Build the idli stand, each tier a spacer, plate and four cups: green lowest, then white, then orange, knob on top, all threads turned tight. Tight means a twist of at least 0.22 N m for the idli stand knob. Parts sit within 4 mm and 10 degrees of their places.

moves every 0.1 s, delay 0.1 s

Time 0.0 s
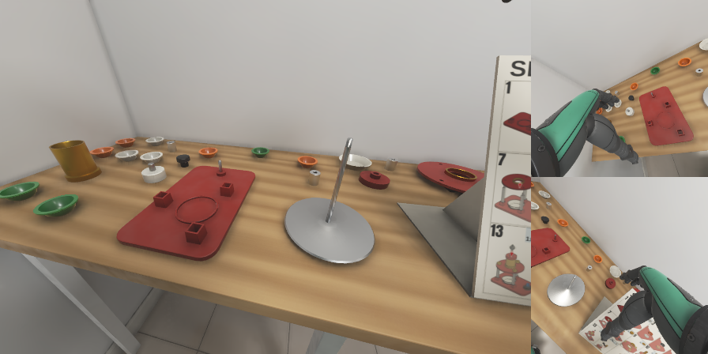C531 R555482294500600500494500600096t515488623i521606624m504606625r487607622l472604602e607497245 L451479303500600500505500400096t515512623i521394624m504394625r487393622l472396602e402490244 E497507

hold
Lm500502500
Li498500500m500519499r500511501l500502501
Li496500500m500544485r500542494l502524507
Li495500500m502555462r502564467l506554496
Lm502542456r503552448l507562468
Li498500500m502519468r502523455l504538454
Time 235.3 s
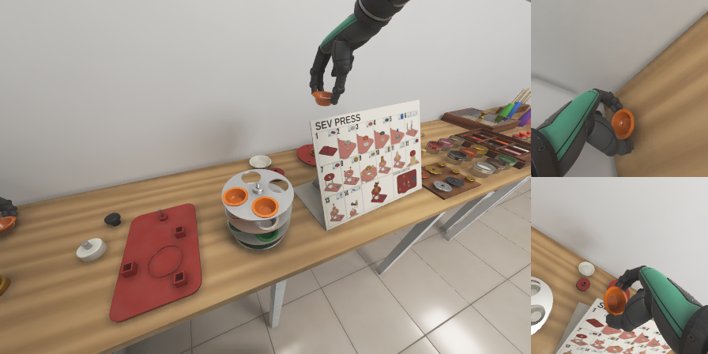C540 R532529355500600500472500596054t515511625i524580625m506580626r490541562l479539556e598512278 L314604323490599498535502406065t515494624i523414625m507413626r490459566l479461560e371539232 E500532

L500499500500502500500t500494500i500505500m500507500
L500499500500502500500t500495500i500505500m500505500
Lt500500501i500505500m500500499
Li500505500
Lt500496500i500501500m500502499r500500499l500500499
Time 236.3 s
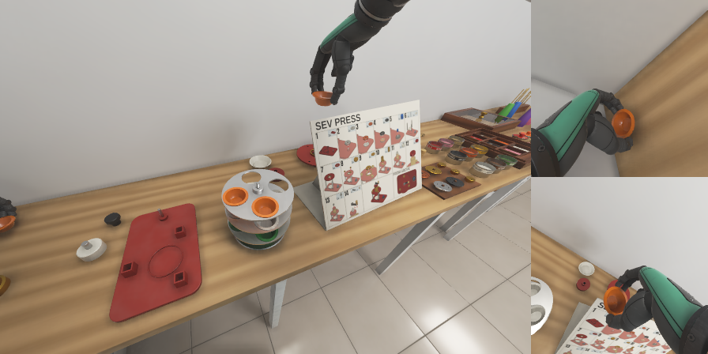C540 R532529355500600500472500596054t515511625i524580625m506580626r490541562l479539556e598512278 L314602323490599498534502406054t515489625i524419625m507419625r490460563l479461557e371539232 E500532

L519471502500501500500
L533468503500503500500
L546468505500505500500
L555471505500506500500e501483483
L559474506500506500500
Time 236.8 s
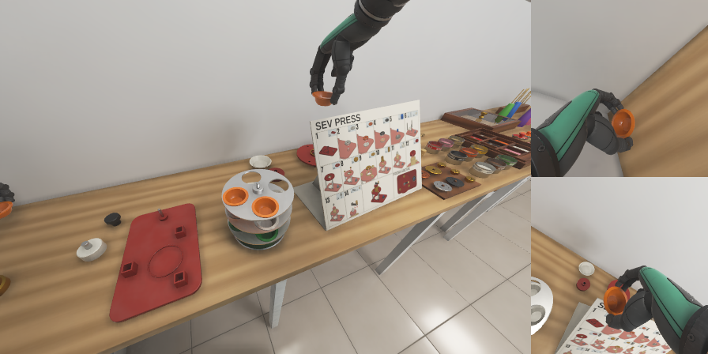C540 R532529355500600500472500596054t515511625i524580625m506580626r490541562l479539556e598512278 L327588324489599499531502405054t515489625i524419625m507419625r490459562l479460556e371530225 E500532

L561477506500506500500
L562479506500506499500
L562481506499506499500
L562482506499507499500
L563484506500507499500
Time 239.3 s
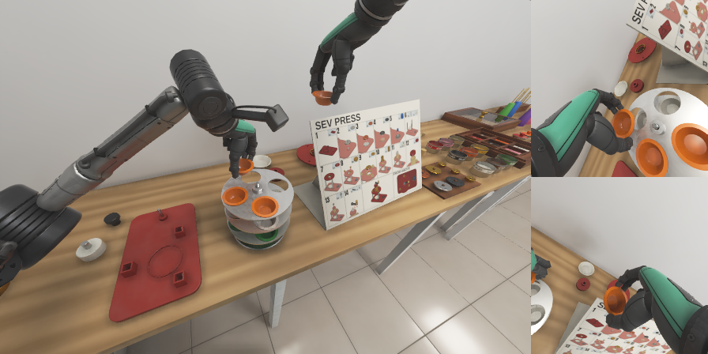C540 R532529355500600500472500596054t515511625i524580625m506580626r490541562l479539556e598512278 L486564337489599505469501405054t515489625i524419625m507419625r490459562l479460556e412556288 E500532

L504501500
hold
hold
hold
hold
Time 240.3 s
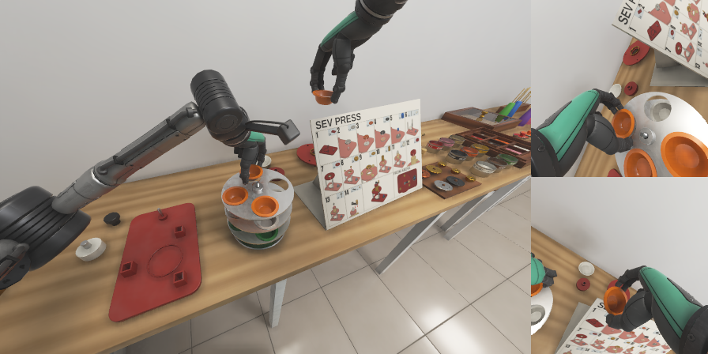C540 R532529355500600500472500596054t515511625i524580625m506580626r490541562l479539556e598512278 L490569338490599505467502406054t515489625i524419625m507419625r490459562l479460556e413558288 E500532

hold
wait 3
R500500500500499500500 Lt501498500
R500500500500498500500 Lt500499500m500501500
R500499500500498500500 Lt500501500i500499500m500499500
R500497499 Lt500501500i500498500m500498500
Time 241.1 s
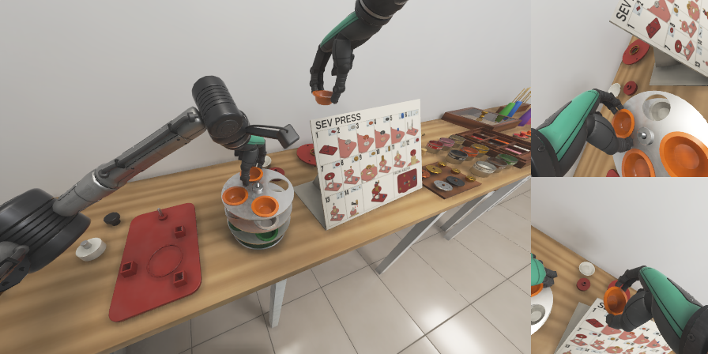C540 R532529355500600500471500596054t515511625i524580625m506580626r490541562l479539556e598512278 L490570338491599505467502406055t516489625i524419625m507419625r490459562l479460556e413558288 E500532

R499489498 Lt500502500i500497500m500498500
R498481496500499500500 L500498500t500503500i500497500m500497500
R495483492500494500500 L499490500500499500500i500497500m500497500r500500502l500500501
R492493487500489500500 L496481499500498500500t500501500l500500502
R486511480500484500500 L487477498500495500500
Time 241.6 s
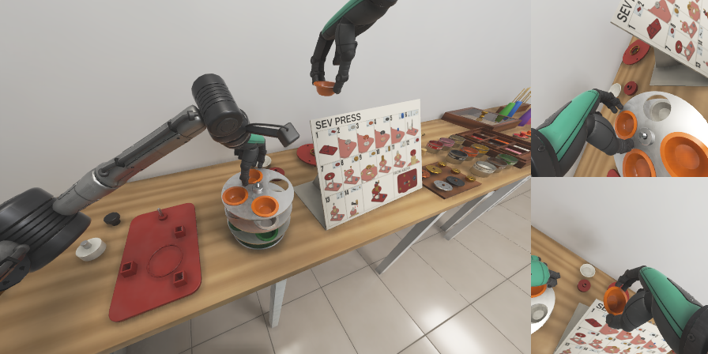C540 R531523353500600500467500594054t515511625i524580625m506580626r490541562l479539556e597511278 L490569338491599505467502405061t515492625i524416625m507416625r490459562l479460556e413558288 E500532

R480528475500481500500 L474480497500492500500r500500502
R475541472500481500500e514516495 L456489497500487499500l500501501
R471547472500483500500 L442499496499484498500
R470550472500486500500 L436509494499483498500
R470552474499489500500 L434516494499482498500l501500501
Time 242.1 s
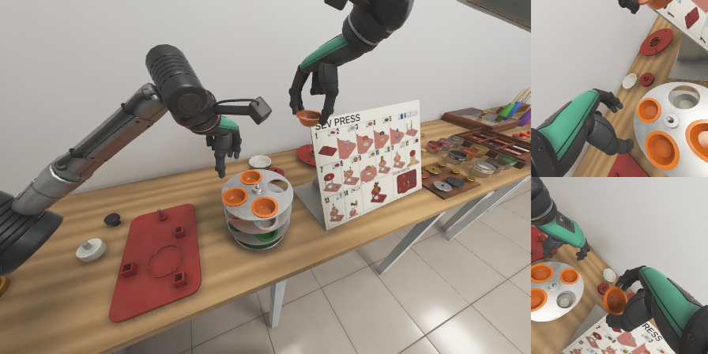C540 R521538341500600501440500580054t515511625i524580625m506580626r490541562l479539556e602518277 L473562337492600503485502401062t515492625i524415625m507415625r491460565l478461559e403556283 E500532

R474549478499491501500 L435519495499482499500
R478545481499494501500 L437521495500483499500e461496455
R485535486500496501500 L438523494500483499500
R490525491500497500500e499505502 L438524494500483498500
R495513496 L438525494500484498500
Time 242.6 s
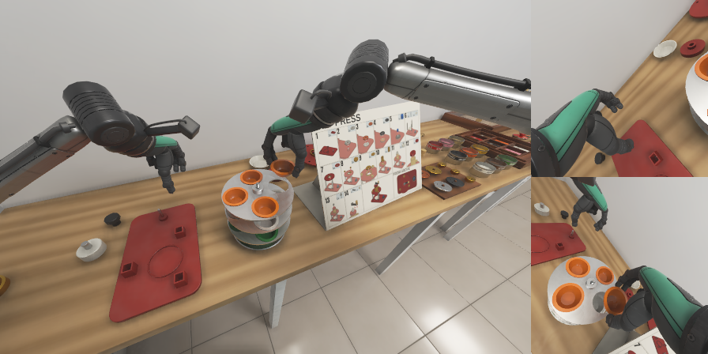C540 R508562330499600500429500570054t516511625i524580625m506580626r490541562l479539556e603527279 L439572334494600501516502401062t515492625i524415625m507415625r491460566l479461560e383556261 E500532

L438526494500484499500
L438526493500483499500
L440526492500484499500
L444525492501485499500
L449523493501486499500
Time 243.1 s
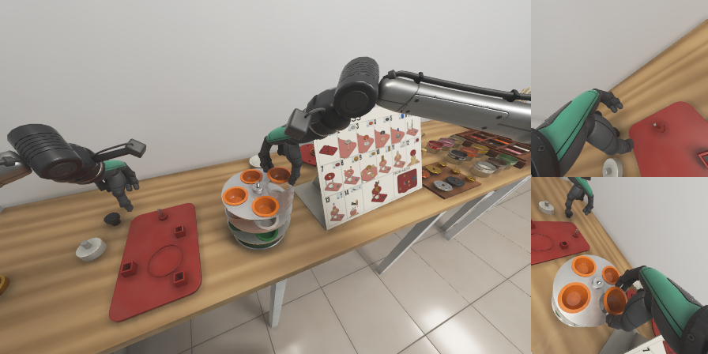C540 R507565329500600500428500569054t515511625i524580625m506580626r490541562l479539556e603527279 L408585330498600500544501410062t515492625i524415625m507415625r491460566l479461560e372543237 E500532

L460518495501489499500
L472512496500492499500
L486506498500496500500
L496502499
hold
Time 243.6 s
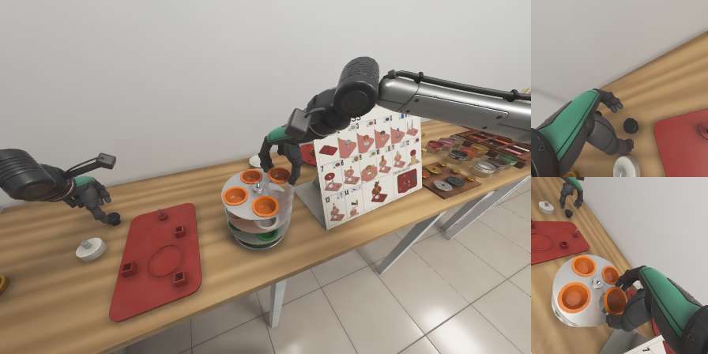C540 R507565329500600500428500570054t515511625i524580625m506580626r490541562l479539556e603527279 L389594328500600500559501419062t515492625i524415625m507415625r491460566l479461560e371533229 E500532

hold
R499508500
R498516501
R499517501
R499512501501499500500
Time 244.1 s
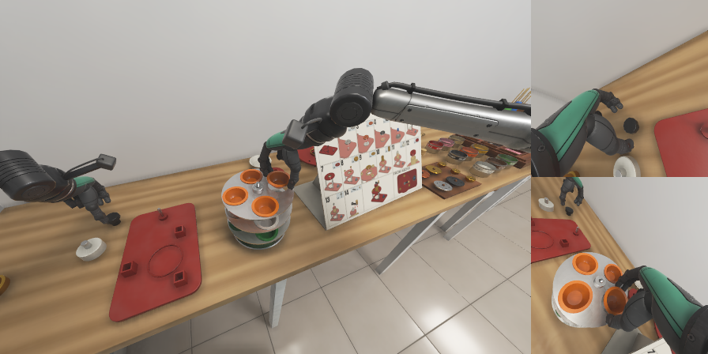C540 R507570329500600500428500570054t515511625i524580625m506580626r490541562l479539556e603528279 L389594328499600500559501419062t515492625i524415625m507415625r491460566l479461560e371533229 E500532

R499506501501496500500
R499501502500494500500
R498499504500492500500
R498500504500491500500
hold
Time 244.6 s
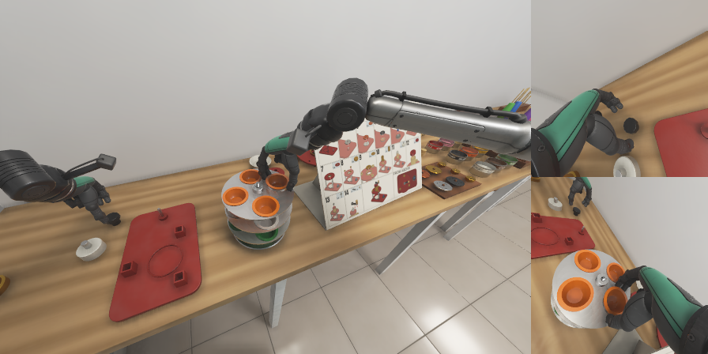C540 R506572331500600500422500562054t516511625i524580625m506580626r490541562l479539556e603530280 L389594328499600501559501419062t515492625i524415625m507415625r491460566l479461560e371533229 E500532

hold
hold
Rt500502500i500499500m500499500 L500509500t500495500i500505500m500505500
Rt500499500i500499500m500499500 L501519500
Ri500501500m500501500 L501522500i500505500m500505500
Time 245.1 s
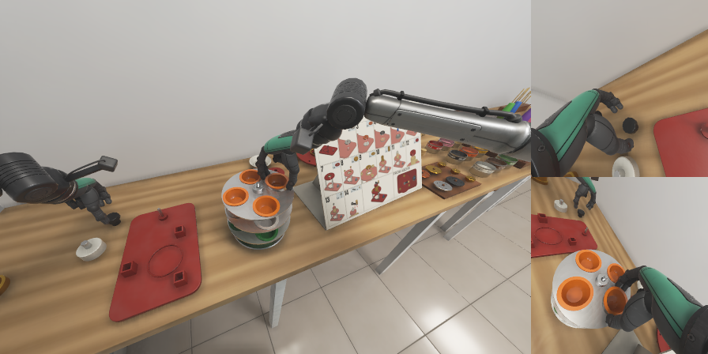C540 R506572331500600500420500560054t516511625i524580625m506580626r490541562l479539556e602531280 L389596328499600500559501419058t515490625i524417625m507417625r491460566l479461560e371534229 E500532

Rt500498500i500502500m500502500 L501517501500500499500t500498500i500501500m500501500
Rt500498500i500503500m500503500 L500509500t500486498i499507499m499506499r500500499l500500498
R500498500t500497500i500504500m500504500 Lt500499500i500501500m500501500r499500500l500501500
R501489500t500496500 Lt500489498i500506499m500506499r500500499l500500499
R504480499t500498500i500503500m500503500r500500501l500500501 Lt500506501i500497501m500498501r500500501l500500501
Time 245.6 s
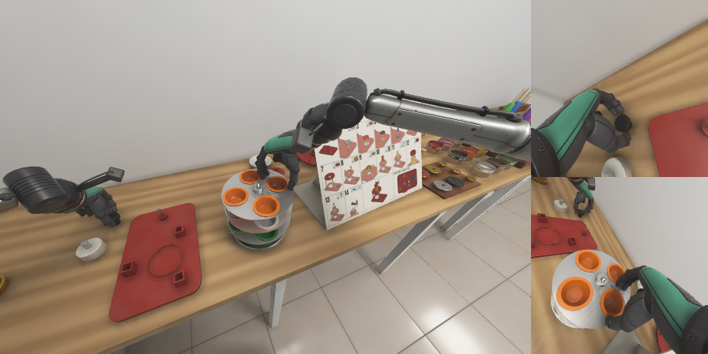C540 R506571331500600500420500560061t515508625i524584625m506584626r490541562l479539556e602531280 L389602328500600500559500419043t515481624i523423625m506423625r490460565l479461559e371536230 E500532

R515475497500501500500t499500500r500500502l500500502 L500500500r500500501
R529475494500503500500t500501500
R547482492499504500500r500500502l500500502e529497469 Li500499500
R561492490499505500500t500501500e535502458
R567502489499505500500i499500500r500500502e536506450
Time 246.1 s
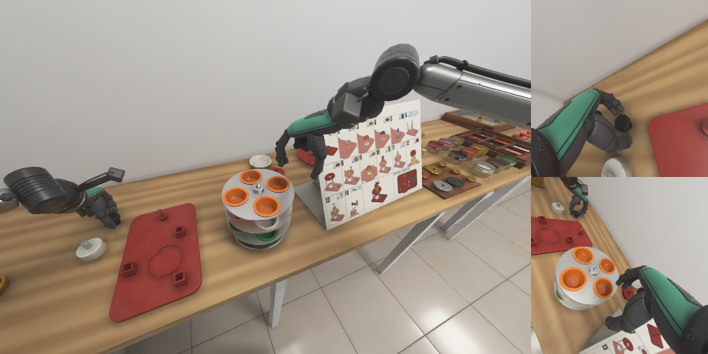C540 R521561329500600500422500563064t515507625i524586625m506586626r490541564l478539559e609529273 L389602328500600500559500419050t515486625i523421626m506421625r490460566l479461560e371536230 E500532

R567508489499504499500r500499501e531512450
R562511491499504499500r500499501e524511453
R556514493499503499500
R543511496499502499500
R531509497499502499500
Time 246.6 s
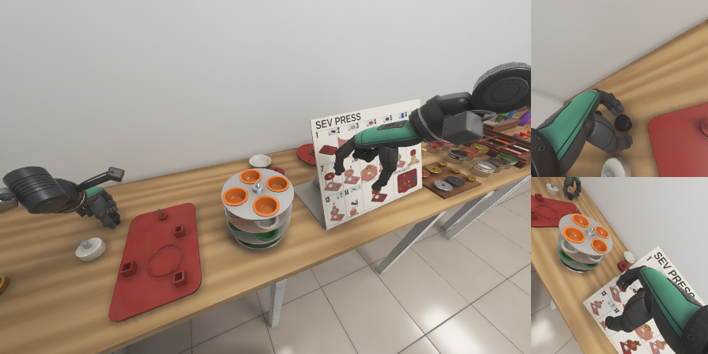C540 R552565324500600499427500568064t515508625i523586625m506586626r490540566l478539559e624533248 L389602328500600500559500419050t515486625i523421626m506421625r490460566l479461560e371536230 E500532

R516504499
hold
hold
hold
L500500500500501500500t500494500i500506500m500506500
